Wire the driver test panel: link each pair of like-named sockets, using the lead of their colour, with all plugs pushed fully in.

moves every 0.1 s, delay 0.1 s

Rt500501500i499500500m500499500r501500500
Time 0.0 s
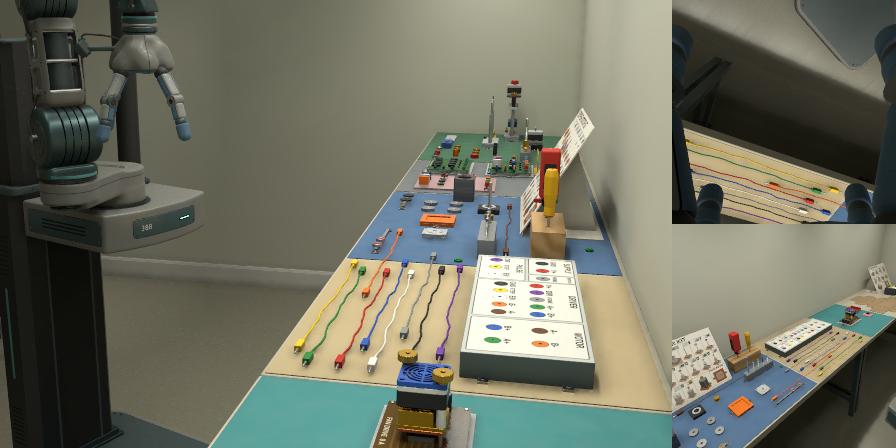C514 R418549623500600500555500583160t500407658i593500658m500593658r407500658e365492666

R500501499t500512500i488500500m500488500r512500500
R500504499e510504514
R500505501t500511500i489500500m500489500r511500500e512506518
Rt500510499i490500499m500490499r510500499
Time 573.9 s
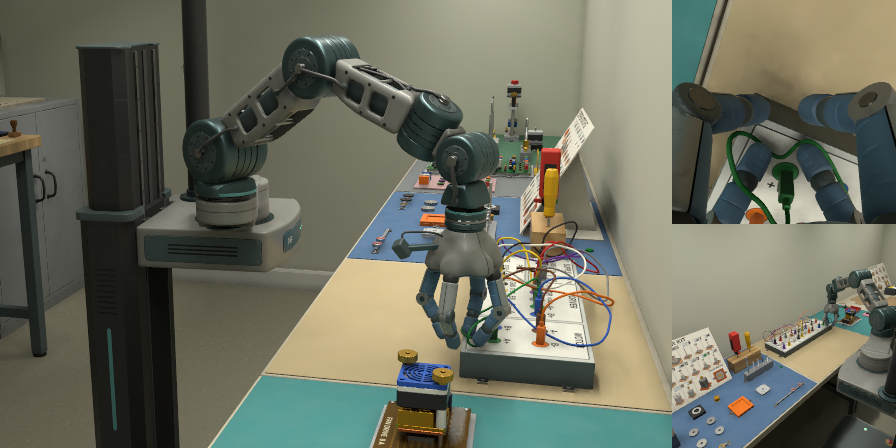C514 R549614550501600499552500585037t500472658i528500657m500528657r473500657e496520591

hold
R500498500r501500500
R501495500
R503491501m500499500
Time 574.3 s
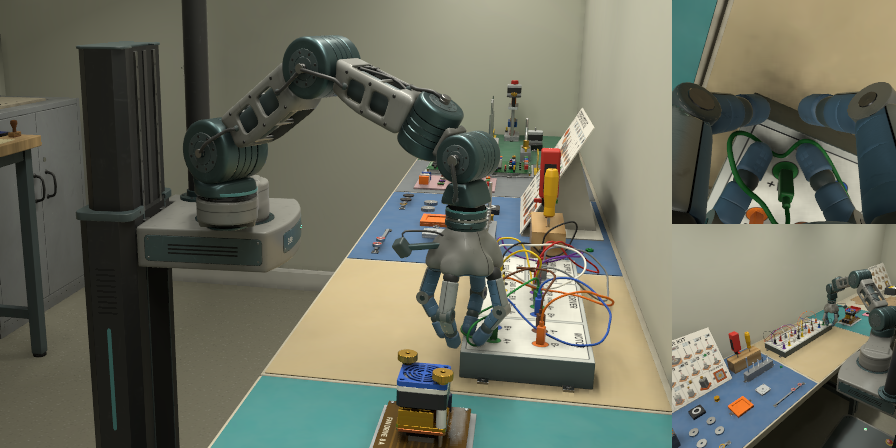C514 R549613550500600500552500585036t500472658i528500657m500527657r473500657e496520591

R505488501r500500499
R509486502r499500500
R512486503m500501500
R516488505
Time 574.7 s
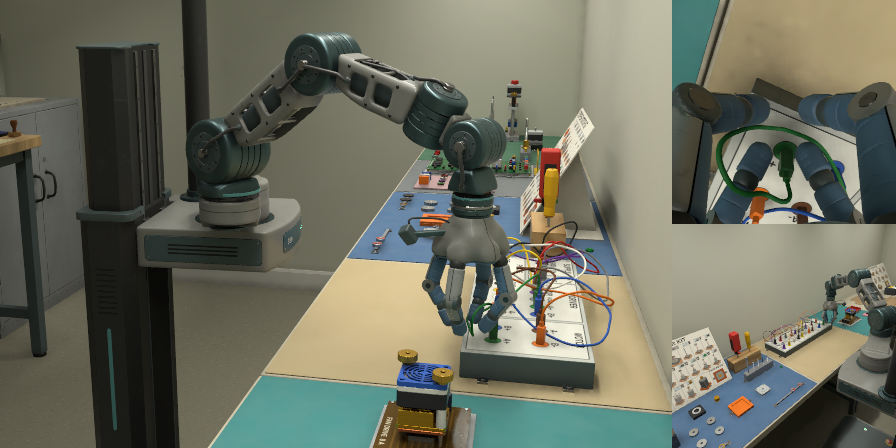C514 R552607551500600500552500585035t500472658i528500657m500526657r473500657e498519592

R518491505t500501500i499500500m500500501
R518494504t500505498i493500498m500493498r506500498
R516497504t500502500i497500500m500498500r502500500
R510500503t500506498i492500497m500493497r508500497
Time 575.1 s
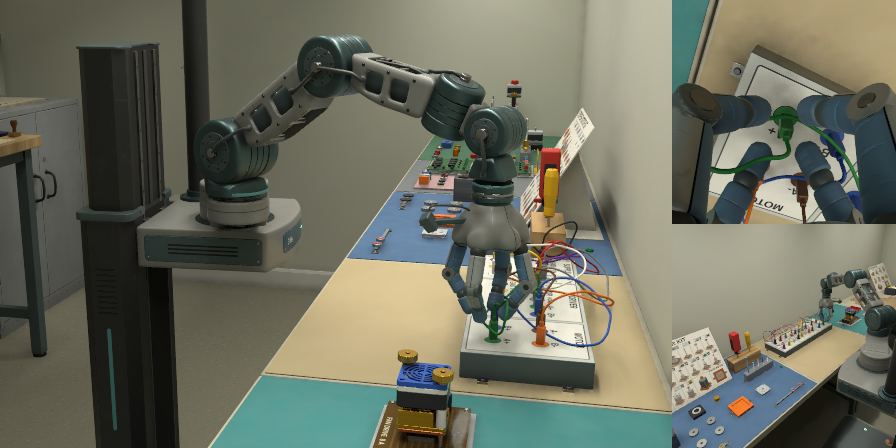C514 R560605553500600500552500586029t500475657i524500657m500523656r476500656e503520594

R506502502t500499501i501500501m500501501r498500501
Rm500502501r498500501
Rr497500502
hold
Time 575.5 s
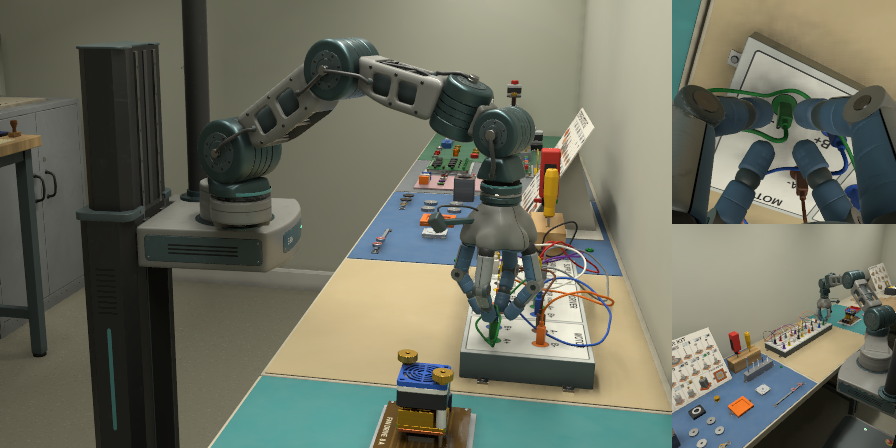C514 R561605554500600500552500586031t500475658i525500657m500525657r475500657e504521594

hold
R500502499500499500500t500505500i495500500m500496500r505500500
R499504499
R499505499t500505500i495500500m500495500r506500500
R499504500t500505500i495500500m500495500r505500500
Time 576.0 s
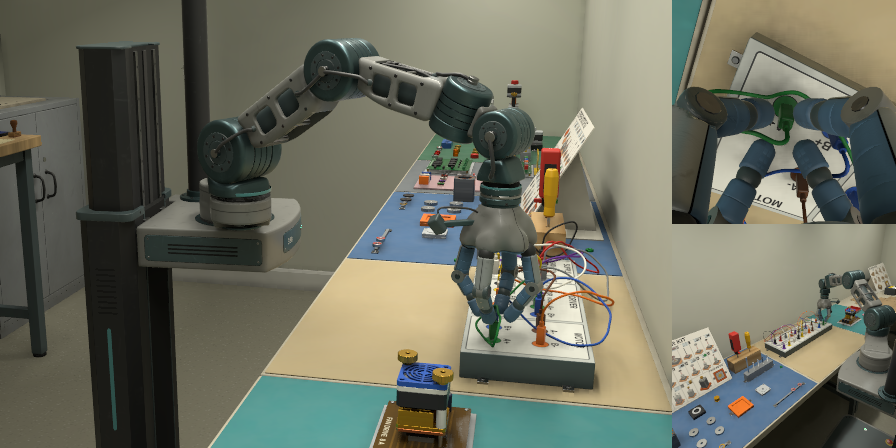C514 R561606553500600500551500586024t500479658i521500658m500522657r478500658e504521593

Rt500505500i495500500m500496500r505500500
Rt500505500i495500500m500495500r506500500
R500500500t500506500i495500500m500495500r506500500
Rt500505500i495500500m500495500r506500500
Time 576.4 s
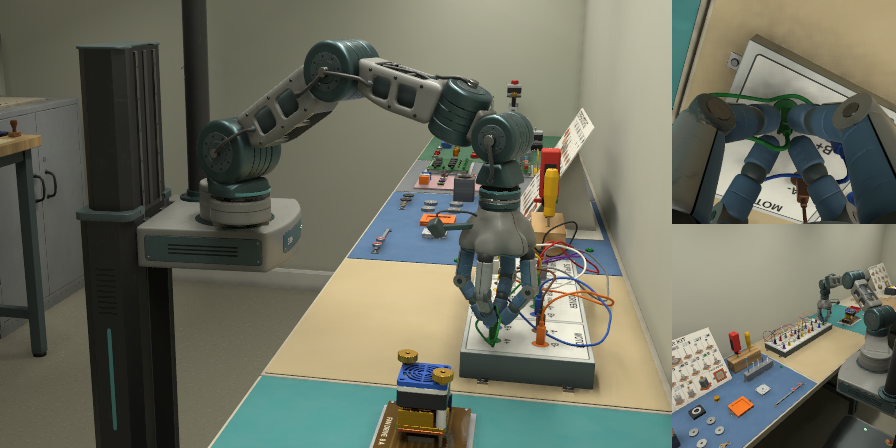C514 R561607553500600500551500586014t500484658i516500658m500517657r484500658e504522593

Rt500506500i495500500m500495500r506500500
R500501500t500506500i495500500m500495500r506500500
Rt500506500i494500500m500500499r506500500
R500502500t500507499i498500499m500501500r507500499
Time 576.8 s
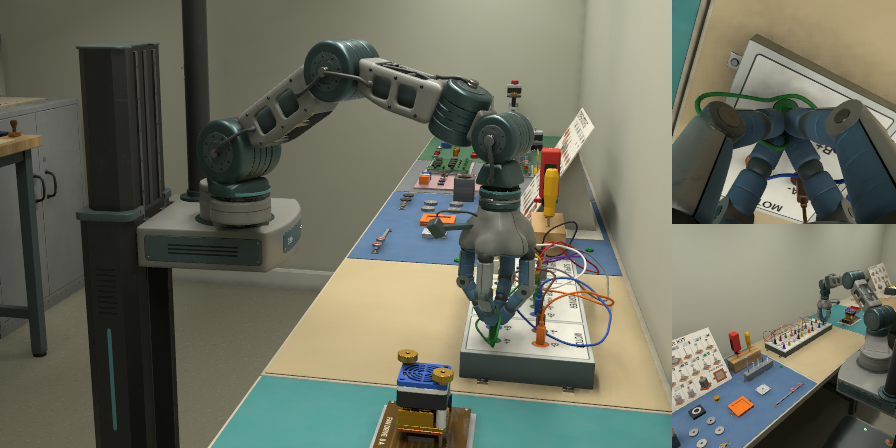C514 R561607553500600500551500586004t500490659i512500658m500513658r489500659e504522593

R500505500t500507496i490500495m500490495r511500494
R500509501t500518488i474500483m500473485r527500482
R500512501t500526481i461500471m500461473r538500469
R499514501t500528480i459500467m500459469r540500466
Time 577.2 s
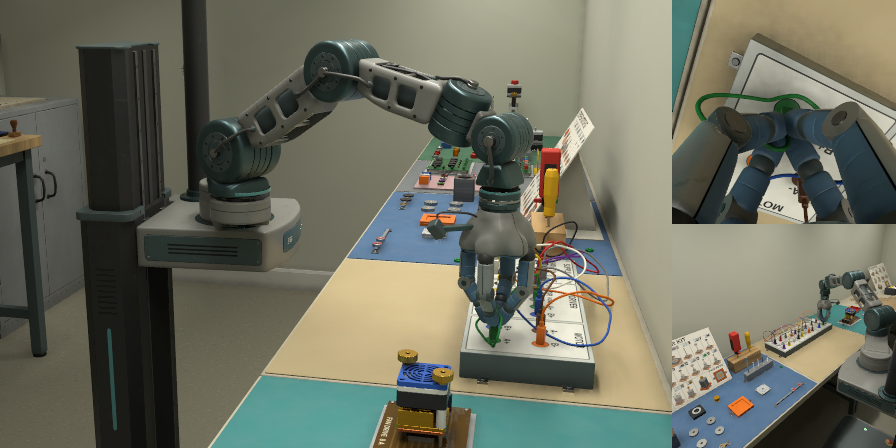C514 R561608553501600499551500586001t500493658i510500658m500512657r492500658e504522593

R499514501
R500515500
R500516500
hold
hold
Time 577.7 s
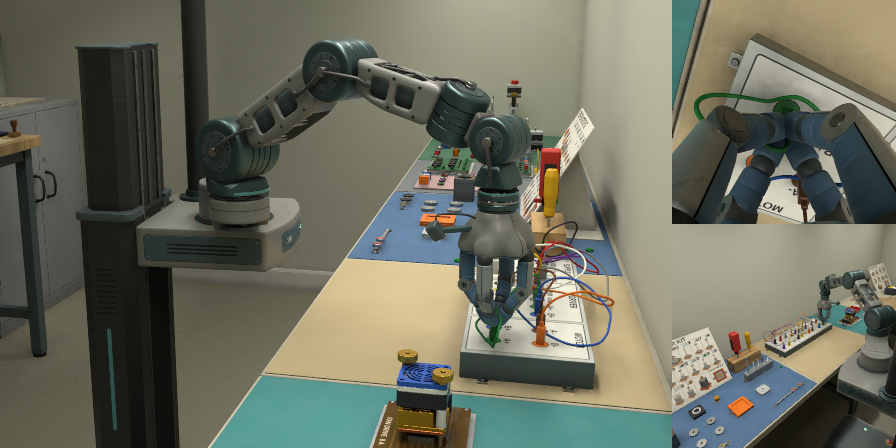C514 R561608553502600499551500586000t500492658i509500657m500512657r492500658e504522593

R500512500t500524483i466500472m500464473r536500471
R500508500t500508492i484500487m500482487r517500486
R500504500t500489498i508500498m500505498r492500497
R500501500t500482501i516500501m500514501r483500500
R500497501t500482502i518500501m500516501r480500501
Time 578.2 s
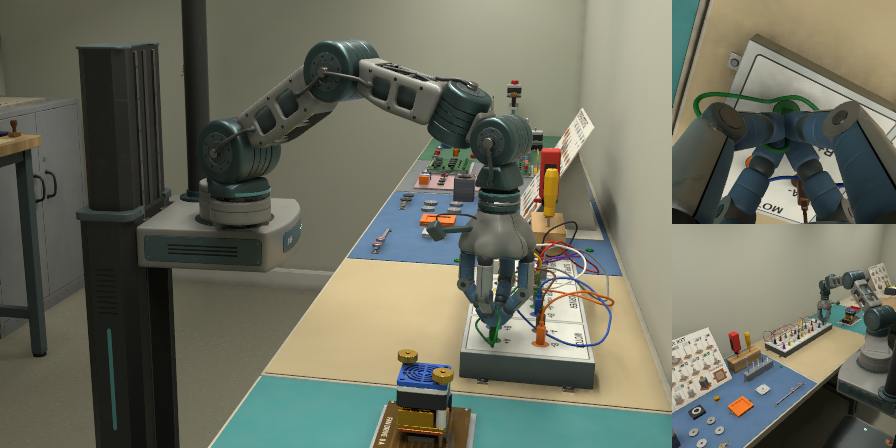C514 R561608553501600499551500586006t500489655i512500656m500513655r490500655e504522593

R500492501t500489502m500513502e497501500
R500486500i506500501m500505501r494500501e496498501
R499480500t500495500i506500500m500506500r494500500
R500470501t500491500i508500500m500508500r492500500
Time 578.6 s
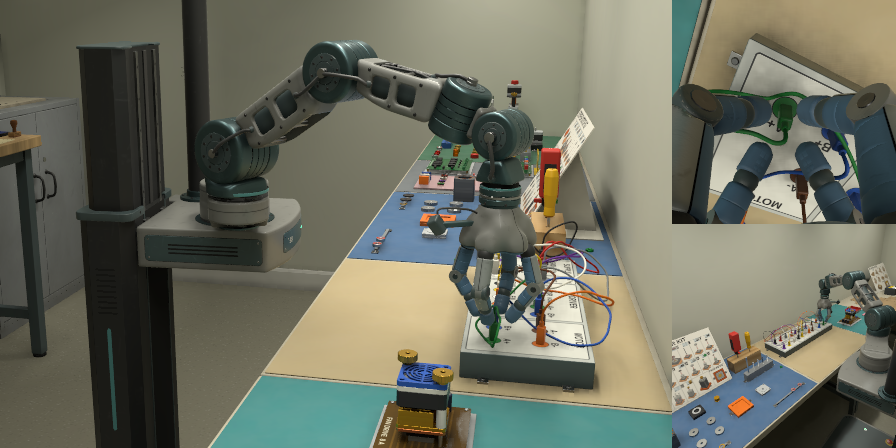C514 R561604553500600499551500586034t500474658i527500657m500527657r473500657e503521594

R498461505500501499500t500492500i507500500r493500500
R491459516499503495500
R482462528498505490500
R477466537498507486500
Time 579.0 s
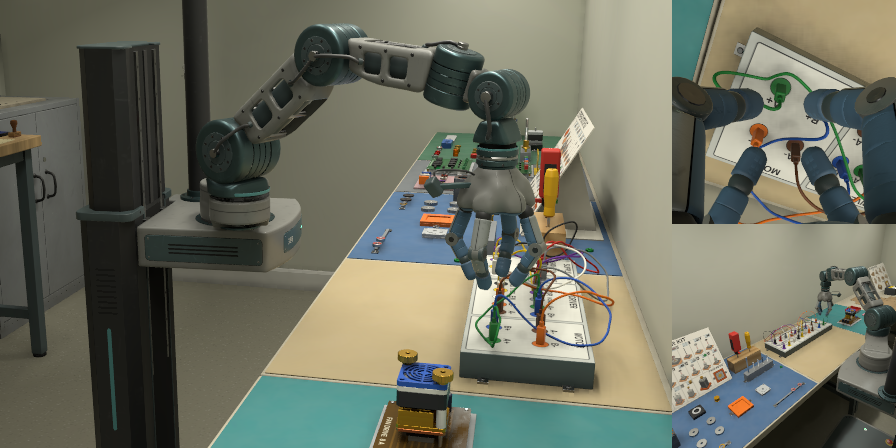C514 R559588558506600498554499584050t500465658i534500658m500534657r466500657e492509600

R476470541499508485500
R475475544500508484500
R474479546500507484500
R473483546500508483500
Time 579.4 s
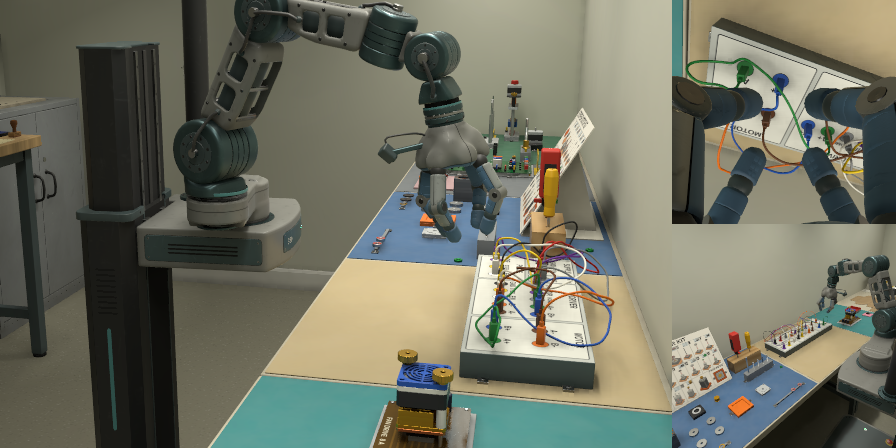C514 R549576575528596493562488578051t500465658i534500658m500535657r466500657e465496614

R473487546501508483500
R473492546502507483500
R474496547502507483500
R474500547502507483500
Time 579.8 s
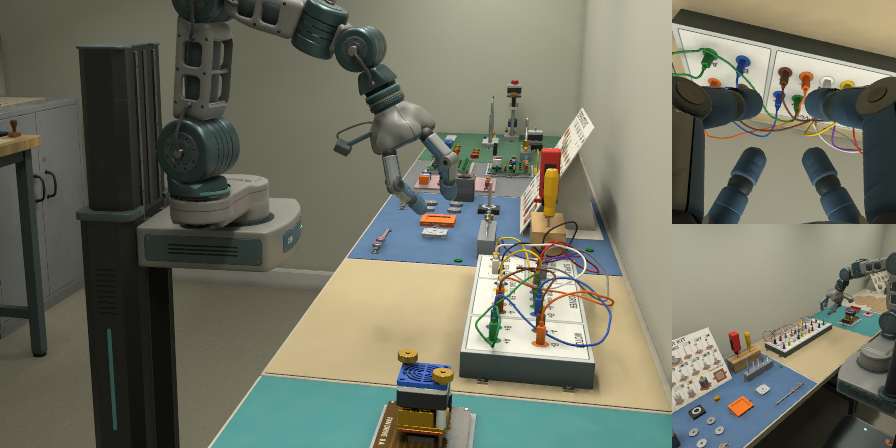C514 R538571595551586489565471570051t500465658i534500658m500535657r466500657e438492627

R474503545502506483500e446502514
R477504541503505484500e456501512
R480503537503505486500e467501512
R487503527502503489500e478501509
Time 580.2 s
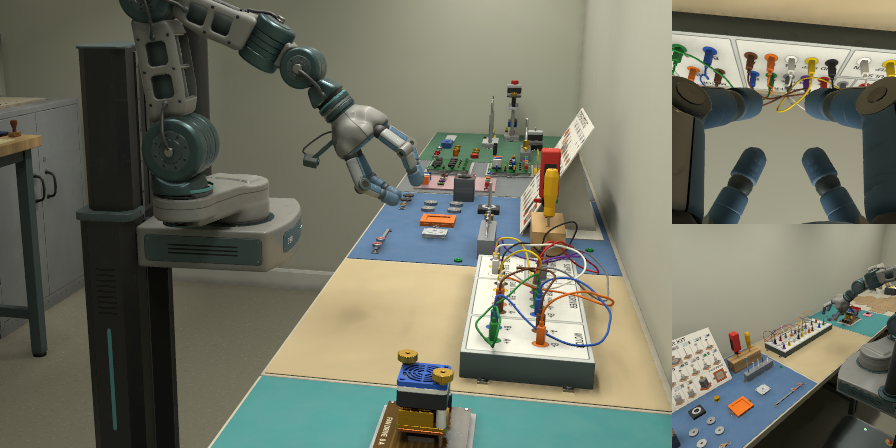C514 R528571613569571485562453563051t500465658i534500658m500535657r466500657e418493632

R492503517502502493500e488500507
R496502508501501496500
R499501504
hold
